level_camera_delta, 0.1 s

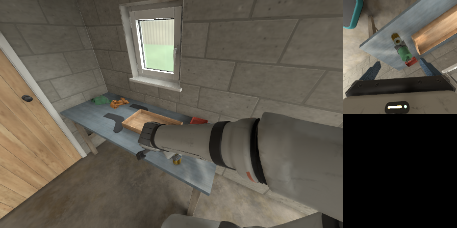R -4 424 343, 22 83 51, -60 -31 74, 110. Base. Camera 727, 0 58 82, 100 0 0

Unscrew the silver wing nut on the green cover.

R519506536496540515500 B500500500
